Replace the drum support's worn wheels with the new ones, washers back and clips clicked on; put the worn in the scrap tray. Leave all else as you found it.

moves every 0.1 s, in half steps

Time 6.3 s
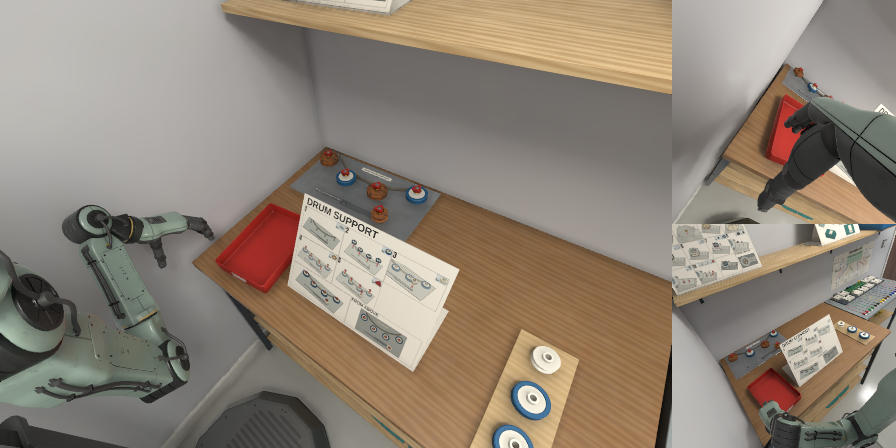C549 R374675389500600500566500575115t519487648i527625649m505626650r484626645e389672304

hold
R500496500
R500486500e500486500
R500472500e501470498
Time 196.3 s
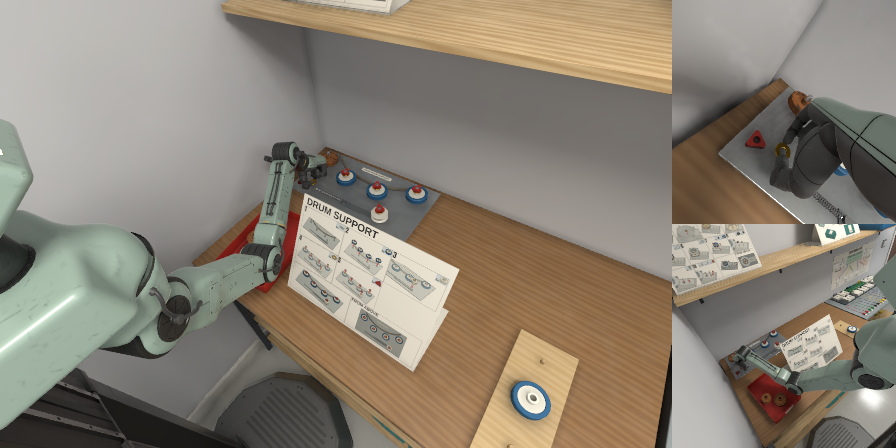C549 R458710483500600500549500587011t522534629i523576631m508553578r486550570e431680375

R500524500
hold
hold
Ri501496499r500501500
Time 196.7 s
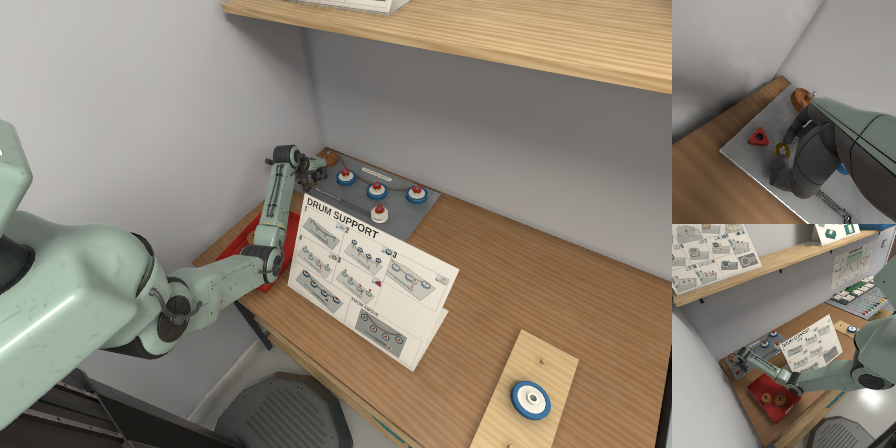C549 R458712483500600500549500587011t523534629i524576631m508553578r486550570e430680374

Rt500501500i500499500
Rt500499500i500501500r500499500
Rr500499500
Rt500499500
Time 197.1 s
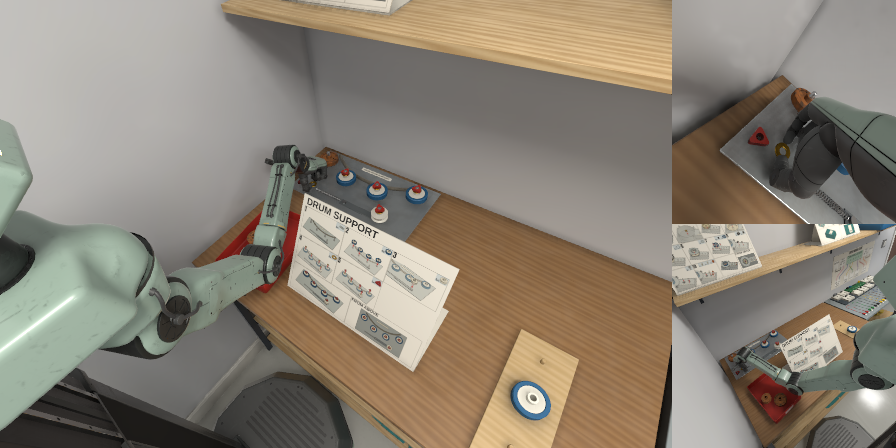C549 R458712483500600500549500587012t522533629i524576631m508553578r486550570e430681374

Rt500498500i500502500
Rt500497500i499504500
Rt500494501i499509500m500500503r500500503
Rt500496500i499509500m500499506r500499506
Rt500499500i499507500m500500507r500499507
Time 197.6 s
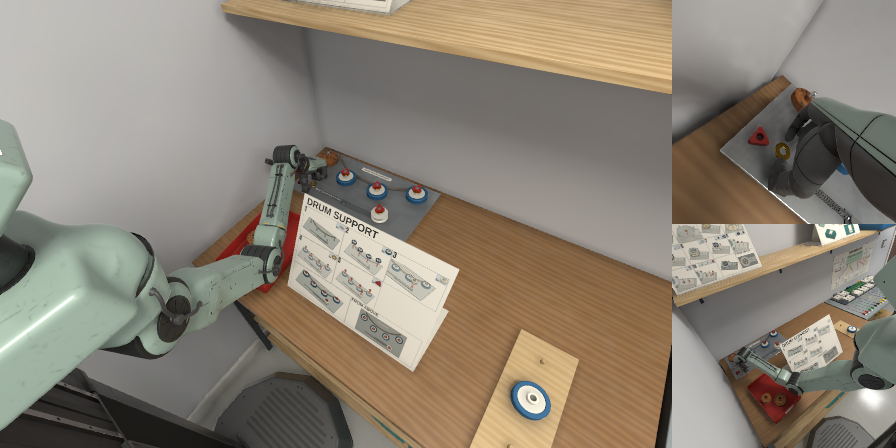C549 R458712483500600500549500587021t522528630i523584630m508553582r487549573e430681374

R500498500t500501499m500500507r500499506
R500486500
R500468500i500499500m500500503r500500502
R500450500i500497500
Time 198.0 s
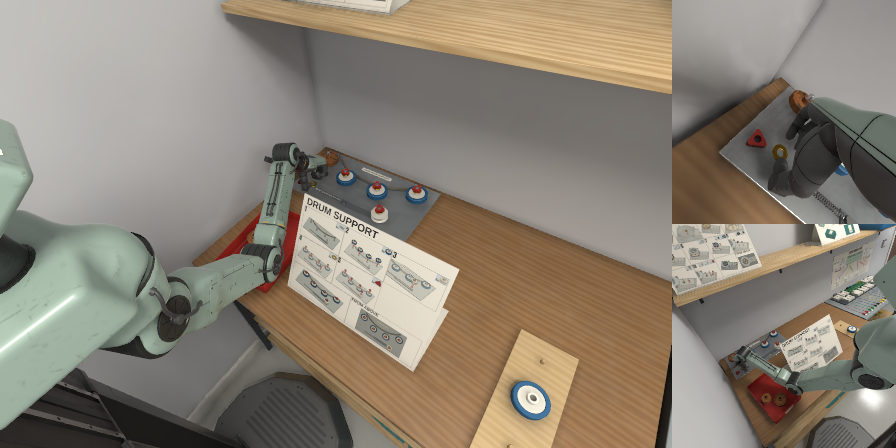C549 R458710483500600500549500587022t522529629i522588630m508552588r487548579e431680375

R500440500r500500501
R500436500i500498500
R500436500
R500446500
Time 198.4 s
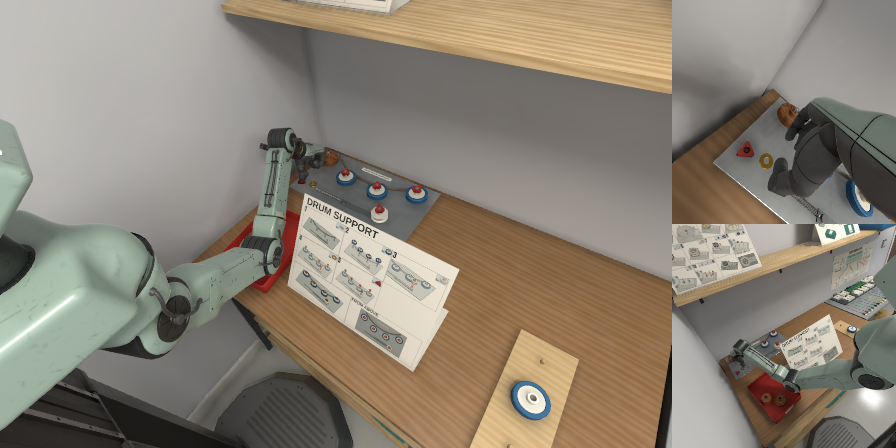C549 R458694483500600500549500587020t522529629i522584630m508553589r487548580e431676379

R500462500
R502478501
hold
hold
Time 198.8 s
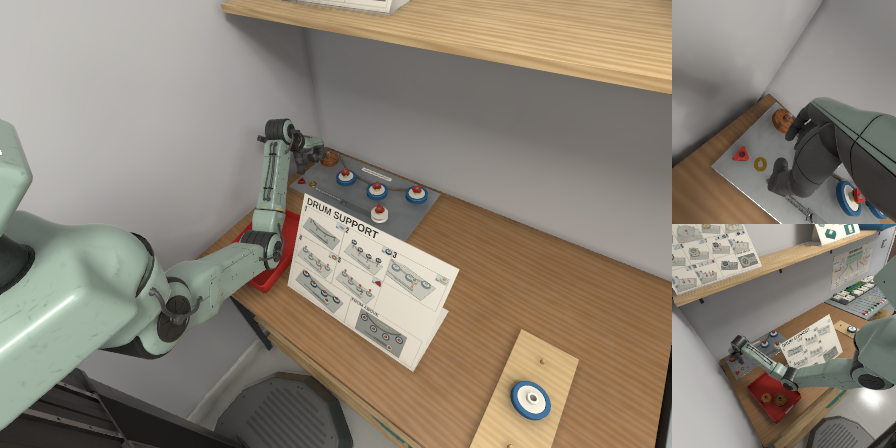C549 R458689483500600500549500587020t522529629i522584630m508553589r487548580e432673381

hold
hold
Rt500498504i500503505m500500504
Rt500488514i501515516m499504523
Rt500476519i503530518m498529549
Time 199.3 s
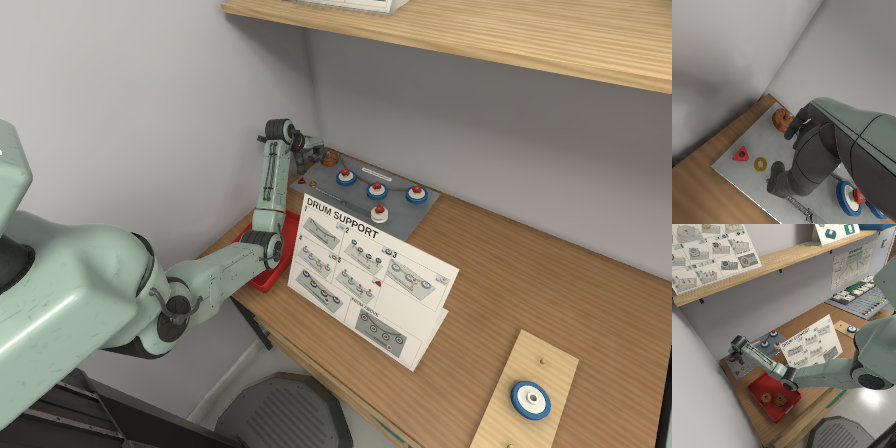C549 R458689483500600500549500587035t522521639i522596643m507554606r487548580e432673381

Rt501466514i505532511m500557552
Rt498472505i507522502m502565532
Rt497485499i506509499m502536509
Rt497494498m501520500
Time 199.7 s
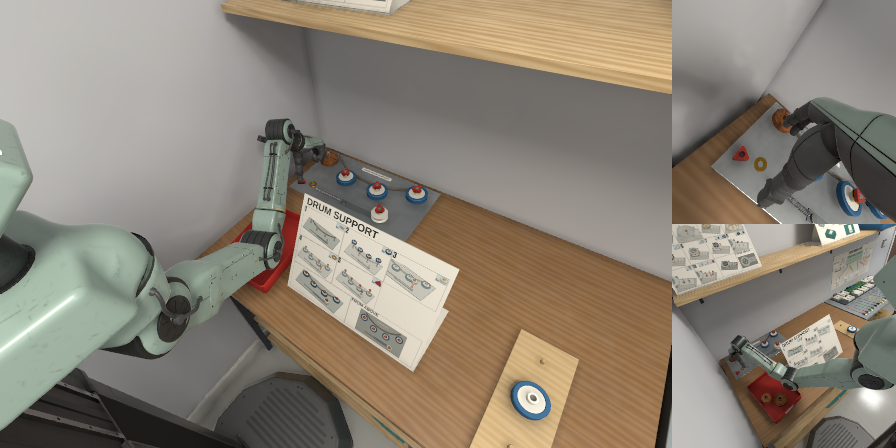C549 R458689483500600500549500587113t520489648i530624649m508618650r487548580e432673381

Ri501501500
Ri500501500
Rt500499500
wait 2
R507498514t500506501i500496501m500498500
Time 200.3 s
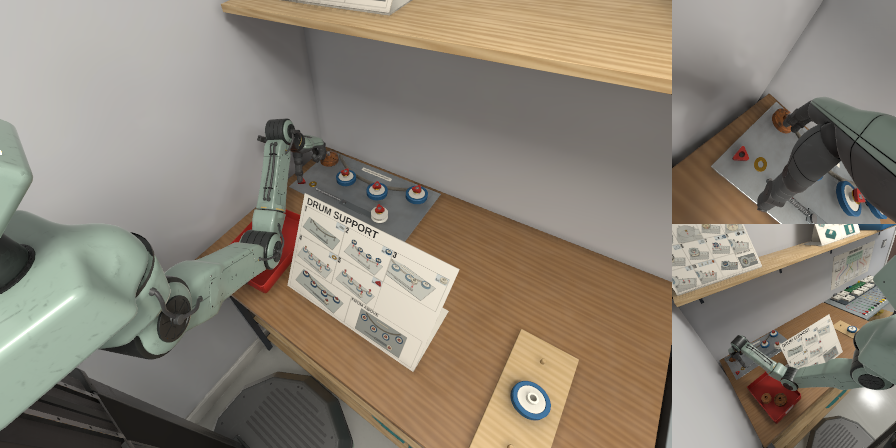C549 R458689483500600500549500587115t520487647i531625649m508626650r487548580e432673381

R516494533500498500500t500510501i500493501m500495500
R526484555500496500500t500512501i500490500m500492500
R533478571500494500500t500506500i500490500m500490500
R536478568501494498500t500505500i500496500m500490500
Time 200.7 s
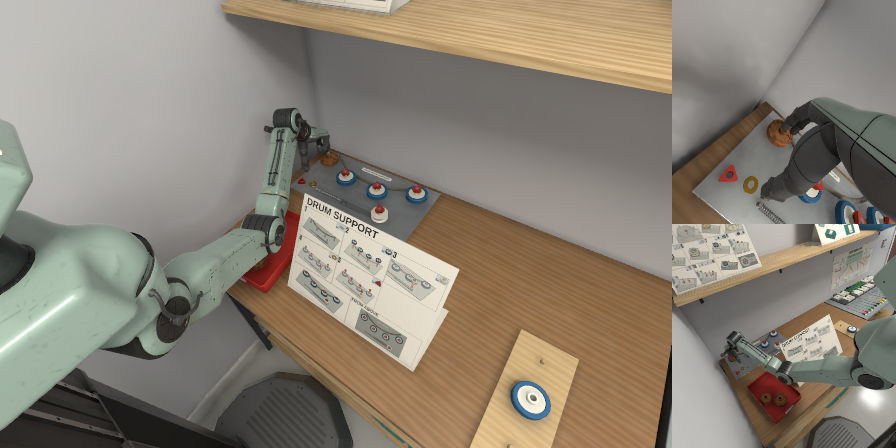C549 R462687492500600499547501588099t520498649i531615650m508619650r487548580e435662389

R535484560503496500500t500503500i500496500m500495500
R532490555503496500500t500504500i500499500m500499500
R529500546t500501500m500499500
R525514538503498500500i500499500m500498500
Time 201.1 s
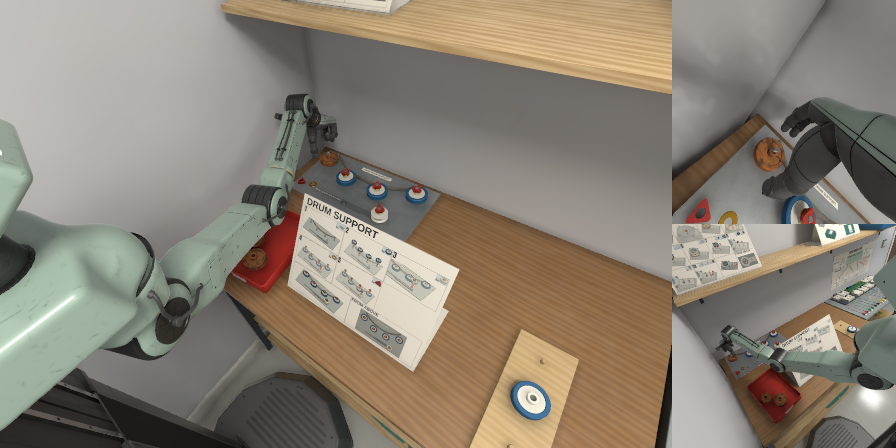C549 R470685506500600499544501590090t520503649i531611650m508612650r487548580e440645397

R520526528
R512538516
R505550507
R502552501
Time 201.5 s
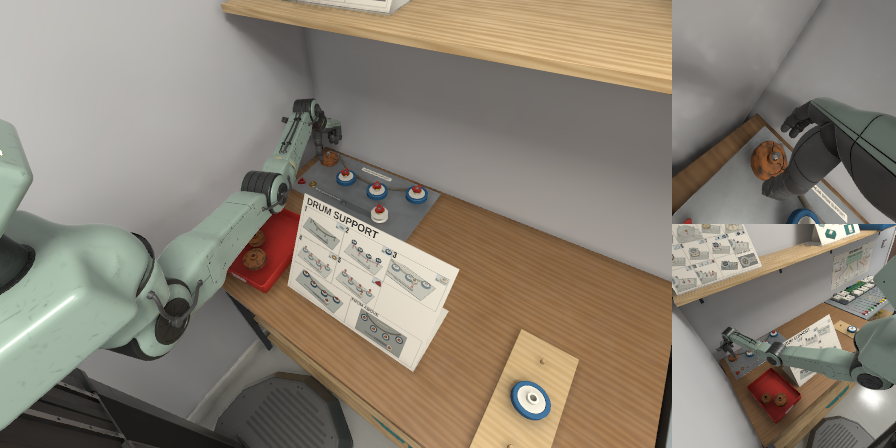C549 R473693511500600499544501590088t520502649i530610650m508610650r487548580e442638399

R500548500
R500542500
R500530500
R500514500
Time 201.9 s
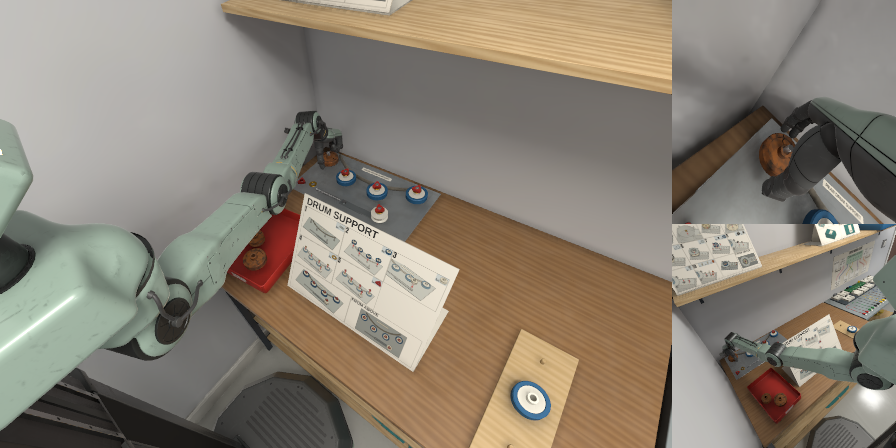C549 R473702511500600500544500590088t520502649i530610650m508610650r487548580e442639399

hold
hold
Rt499502500i500499500m500499500
Rt499505500i500495500m500495500
Rt500506500m500495500
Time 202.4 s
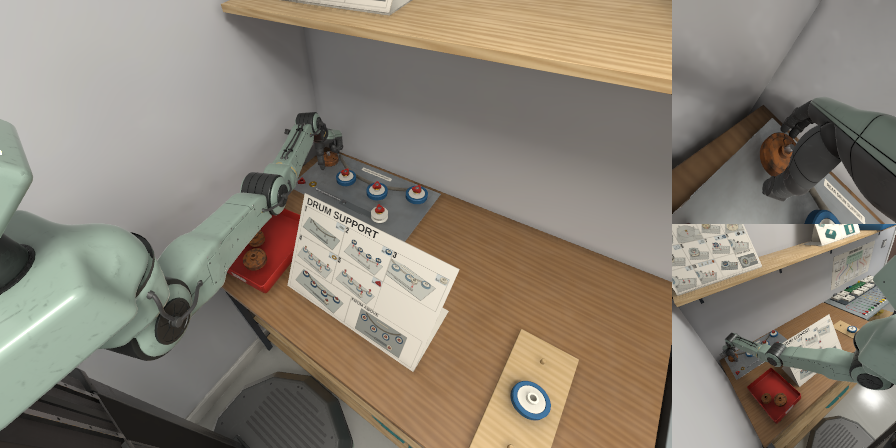C549 R473702511500600500544500590085t519504649i530608650m508608650r487548580e442639399

Rt500505500i500495500m500495500
Rt500505500i500495500m500495500
Rt500505500i500495500m500495500
Rt500504500i500495500m500495500
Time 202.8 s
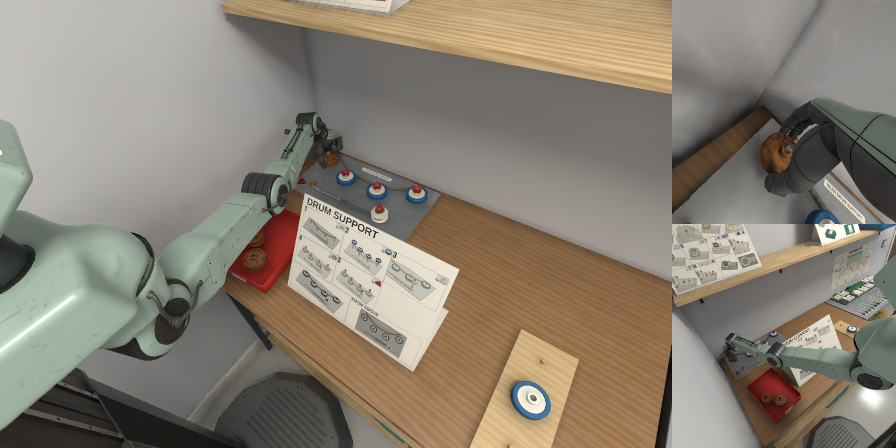C549 R473702511500600500544500590073t519510649i530602650m508602650r487548580e442639399

Rt500504500i500495500m500495500
Rt500500501i501500500m501500500
Rt500506500i500498500m500499500r500500499
Rt501512499i500496500m500496499r500500496
